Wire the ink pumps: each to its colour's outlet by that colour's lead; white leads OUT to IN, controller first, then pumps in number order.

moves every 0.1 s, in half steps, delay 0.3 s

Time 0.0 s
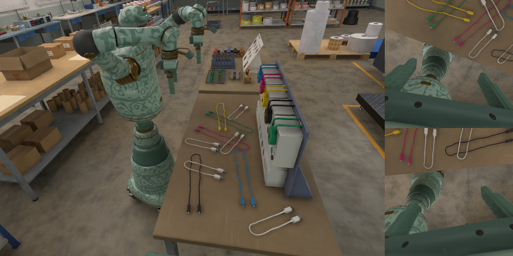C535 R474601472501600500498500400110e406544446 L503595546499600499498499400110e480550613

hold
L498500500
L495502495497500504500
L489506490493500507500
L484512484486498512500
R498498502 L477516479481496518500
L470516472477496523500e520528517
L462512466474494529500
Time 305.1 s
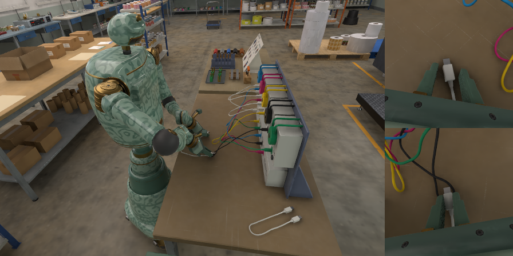C535 R514695466565574515523500403015e472616395 L512699516561574528542499409038e452670566

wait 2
R500494500 L500496502
R500488502 L500486502
R498474502 L500462500
R496460499 L504440499500502500500
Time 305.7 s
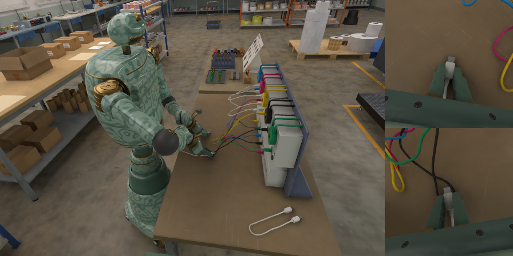C535 R514695466565574515523500403015e472616395 L512699516561574527542499409015e452670566

R492446497500502500500 L514424490500506500500e506500471
R489440494e498462484 L527414482500508500500e520496458
R485434490500506500500e495458481 L547406470500514500500e538488447
R486430482500508502500e491456479 L558404462502520500500e550480442
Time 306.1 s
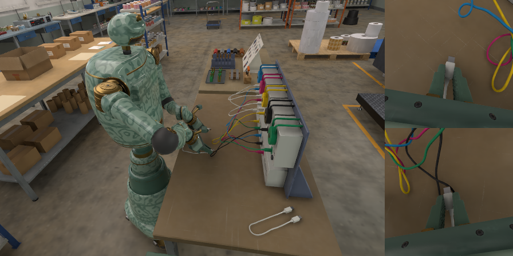C535 R514688466565574515523500403015e471614394 L513690516561575527541499409015e450670564

R496430471500510502500e486452474 L565404457502522500500e562472444
R510430461500512500500e481448475 L569406455500524500500
R535438454500514500500 L573412452498526500500
R557444452500516502500 L578420446498528498500
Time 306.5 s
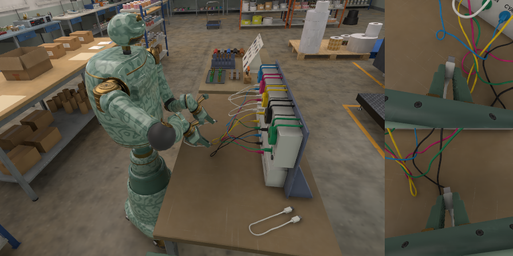C535 R511674463565575513519500402015e470605390 L523671509563575520530500405015e457668554

R572454449500514502500 L585432441500530498500
R580462451500512500500 L591446440500532500500e598426504
R586472451500512500500 L596464437500534500500
R587480458500510500500e507480507 L595480441498532500500
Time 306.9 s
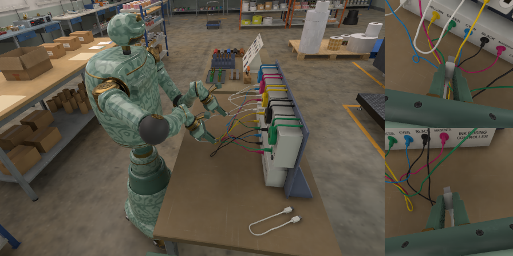C535 R519662453565575506509500400015e466595385 L539653499566575508511500401015e473659544

R586486462500508500500e514484514 L593498455498524500500
R582490465500506500500e516492516 L585510468498516500500
R575496470500504498500e521500521 L575520482498508498500
R564498475498504498500 L564520491
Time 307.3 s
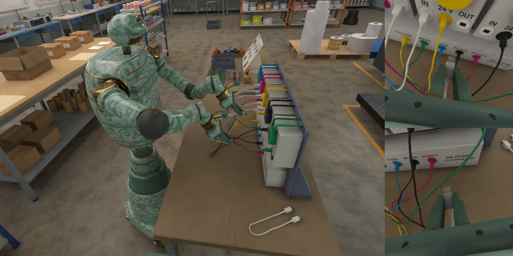C535 R538657444565576501501500400015e466589385 L559646486566575493489501401015e492643544

R543502484 L541518496
R525498491500502500500 L522508499
L506506501
R500498500 L502502502
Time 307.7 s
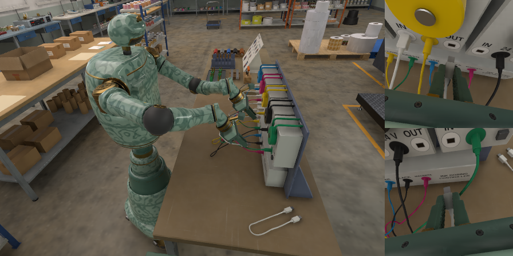C535 R553656438565576498498500400015e470588389 L573650482566575489484500401015e499633544

hold
hold
L502498502
L504496503501498504500
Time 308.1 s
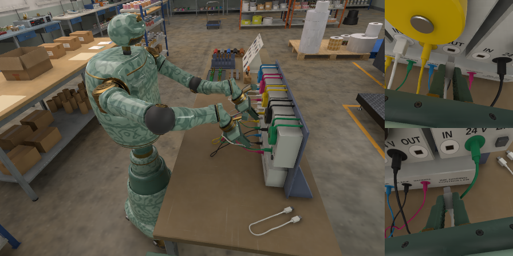C535 R555656437565576498497500400015e471589390 L575650481566574489484500401015e499632543

L508496501
L510498499
L510500499
L510500499
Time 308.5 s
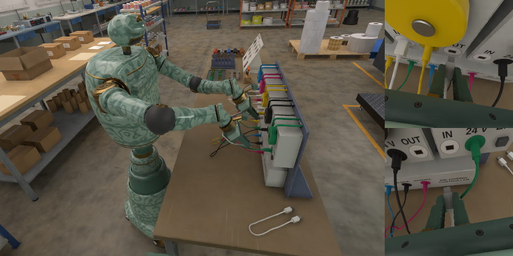C535 R555656437565576498497500400015e471589390 L576650482565576490485500401015e500631543

L508498497
L508498497
L510498499
R500500500 L512500500
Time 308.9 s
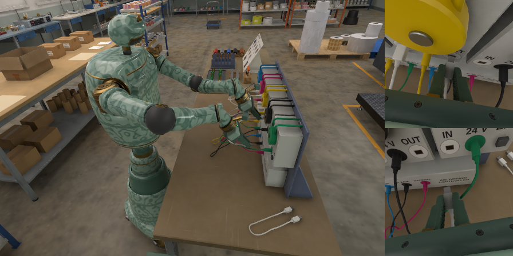C535 R555656437565576498497500400015e471589390 L578650481564576490485500401015e500629541

L514500498
L516500498
L516500498
L520500499
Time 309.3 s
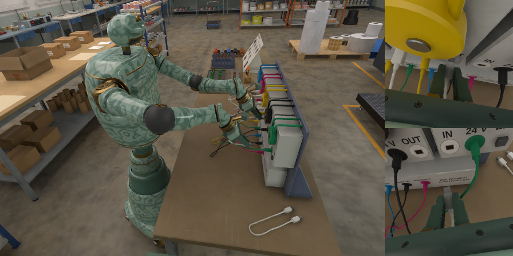C535 R554656437565576498497500400015e471589390 L580650481564576490485500401015e501627540

L525500497
L529500498
L533500497
L535500497
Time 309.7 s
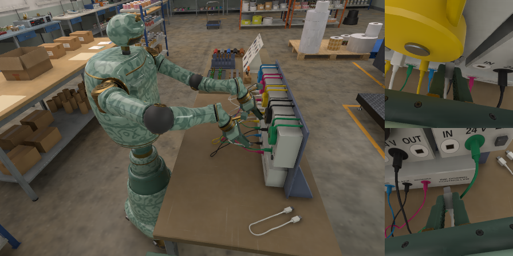C535 R554656438566575498497500400015e471589390 L580650481563577490485500401015e501626539

L533500497
hold
L508506497500500500500
hold
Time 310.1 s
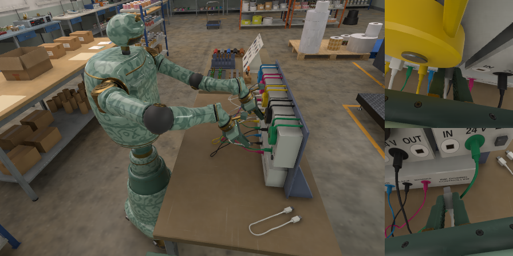C535 R554656438566575498497500400015e471589390 L582650481562578490485500401015e501624538

hold
hold
hold
hold
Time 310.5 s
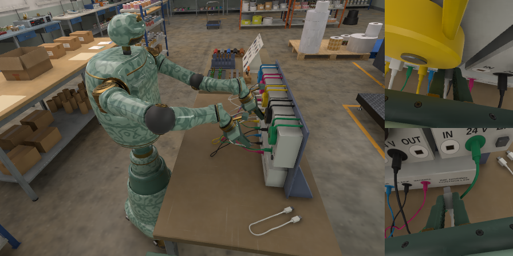C535 R555656438565576498497500400015e471589390 L582650481562578491485500401015e501624538

hold
L508506497500500502517
L506506497501500504500
L503504496501500506500
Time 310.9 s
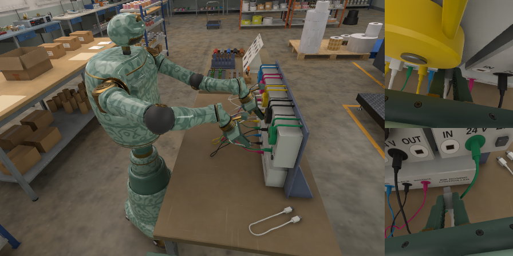C535 R554656438565576498497500400015e471589390 L582650481562578491485500401015e501624538

R490498503 L494496499
R477496505 L490490501
R450494511 L479476503
R423488519 L465462505
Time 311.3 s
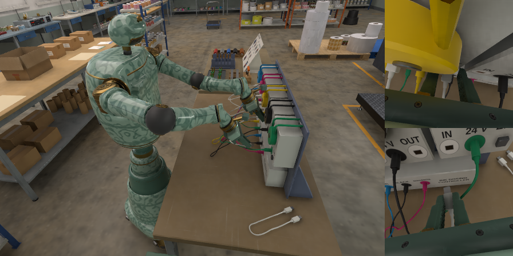C535 R555657437565576498497500400015e471589390 L583651480560580491485500401032e502623536

R407472527500504500500 L442454510
R412458536500508500500e489468494 L423454515500502500500
R447448547500512500500 L413466528500510500500
R491448551500514502500 L413476542500522500500e479562550
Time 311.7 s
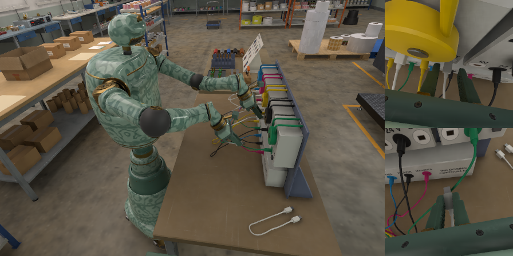C535 R543655440566575498497500400015e467588386 L577645481560580491485500401032e501625538

R545466543500514502500 L422492564498538500500e480564582
R583486528500512500500 L432502581496550499500
R599502526 L433506590496558499500
R594508535500504498500 L429506591496558499500
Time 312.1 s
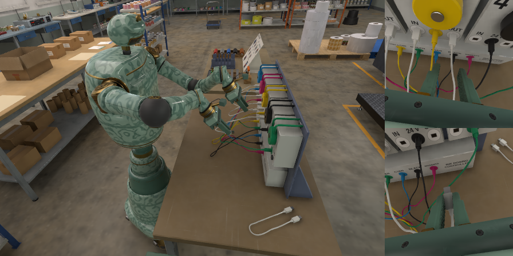C535 R535645449565576493489500401015e469581389 L560639487560579484474500403032e497636545

R577508557 L429506585496554499500
R562506575e546508587 L435506574496546499500
R557508567e539510582 L454502552496532501500
R556514544e528524562 L474500527498518502500
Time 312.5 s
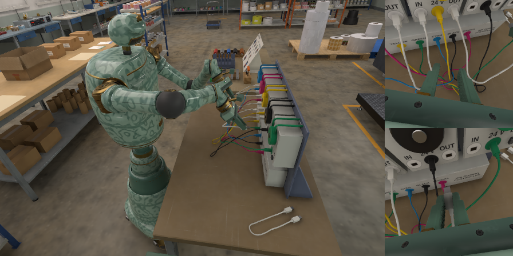C535 R554645456564576489483500401015e479582402 L545640505550577460439499421032e491646569

R556520520 L489500509
R552520505
R536514501
R518508501498498500500
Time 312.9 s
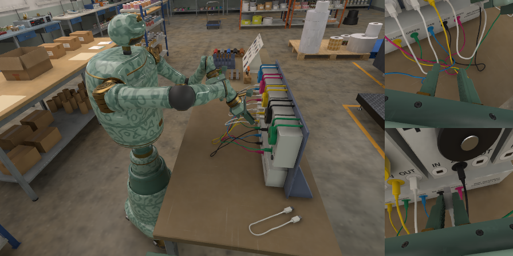C535 R566648468564576489483500402015e487585418 L537640515542576449424498435032e484649584

R506502501
hold
hold
hold
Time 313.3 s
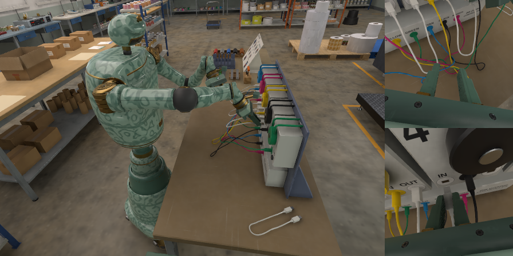C535 R573651469564576489483500401015e489590423 L537640515541576450424498435032e484649584

hold
R504500501
R508500501
R510500501500498500500
R508500499
R508498497
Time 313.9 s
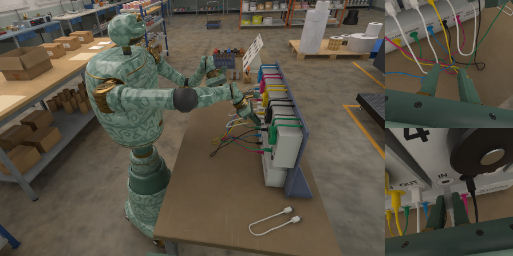C535 R573651469564576489484500401015e489590424 L537640515541576450424498435032e484649584

R510498497 L498500500
R510498499
R508498499
R510498499
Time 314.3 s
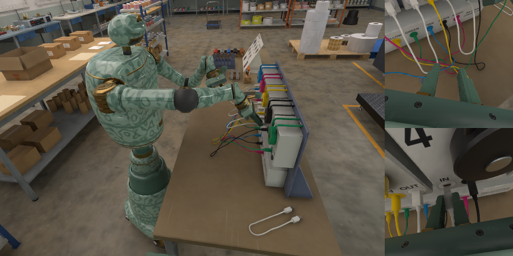C535 R575651468564576490484500401015e489591425 L537640515541576450424498435032e484649584

R512498500
R512498498
R512498500
R516498498
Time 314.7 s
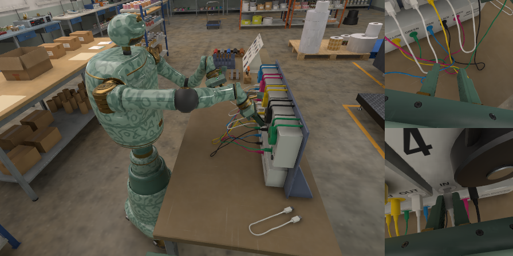C535 R577651468564576490484500401015e489592426 L537640515541576450424498435032e484649584

R518498499
R521498497
R525498497
R523498497
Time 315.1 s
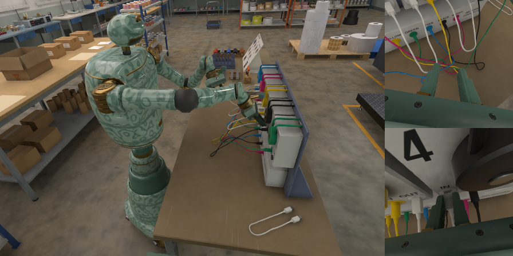C535 R578651468563577490484500401015e490593428 L536640515541576450424498435032e484649584

R525498495
hold
hold
R512498498500500498517
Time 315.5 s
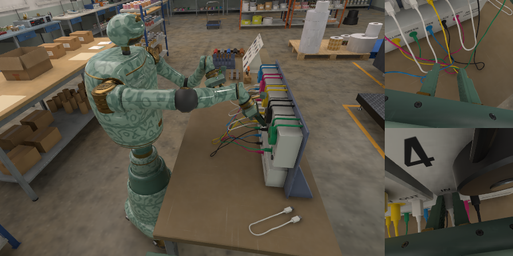C535 R579651468563577490484500401015e490594429 L536640515541576450424498435032e484649584

R500498498
R496496499 L505504509500498500500
R492490501500500500500 L497506522500494500500
R477474505 L489514551500486500500e467514534
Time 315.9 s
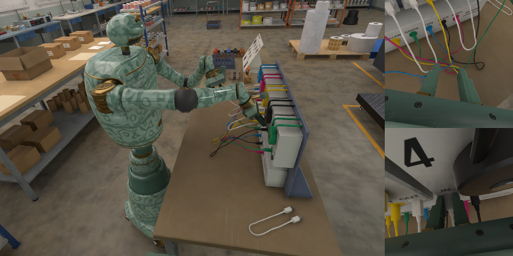C535 R579651468563577490485500401015e490594429 L536640515541576450424498435032e484649584

R458460508e493460477 L485524581500476500500e444522551
R438458511e487450466 L480532600500470498500e424522564
R424458510 L480536610500468498500e414520567
R420458495500500500500 L478536614502468498500e406516564
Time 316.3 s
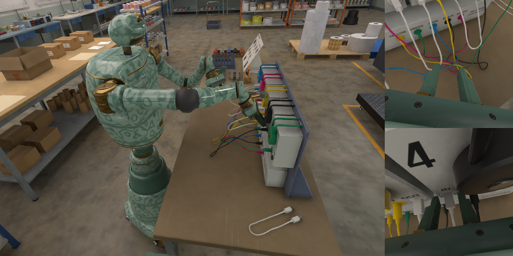C535 R577649468563577490485500401032e490591426 L536642520544576452427498431032e481650588

R429458474500498500500 L476536616502468500500e399514555
R456456439500496500500 L474536615502468500500e395512544
R479456408500494500500 L472536615500466500500e391512531
R493460390500492500500 L470536615502466498500e391510517
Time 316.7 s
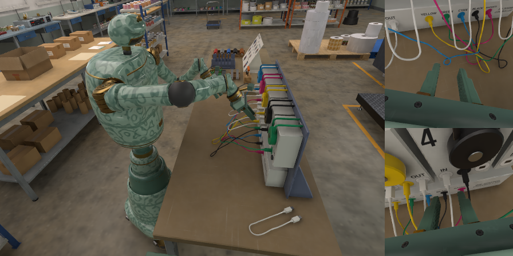C535 R563640469563577490485500401032e486581417 L532649542554575462444499417032e463655601

R498468385500492500500 L470534613502468498500e396510504
R498482383500492500500 L469532607502472500500e406510493
R498496383500492500500 L471530595502474500500
R498514385500492500500 L479522566502480500500
